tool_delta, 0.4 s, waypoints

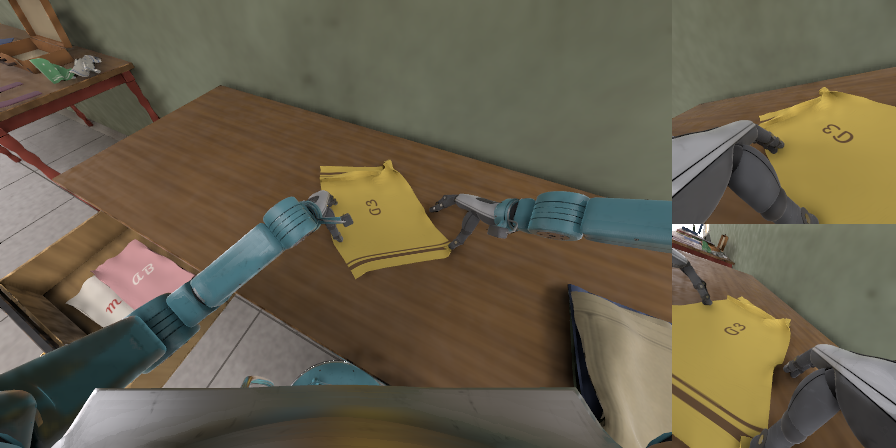R 277 473 324, -31 95 0, -17 -5 98, 96, tips 16 -6 123, 21 104 125, 4 106 125. L 0 474 346, 40 91 11, 15 6 -99, 96, tips 16 9 123, 21 -104 125, 4 -107 125. Base. Head 0 55. Camera 1289, 0 82 57, 100 0 0

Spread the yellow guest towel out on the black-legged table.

R489500484500499499473t499513501i500488500m500485500 L503501492498498501474t499486502i500514501m500514501 B500500500
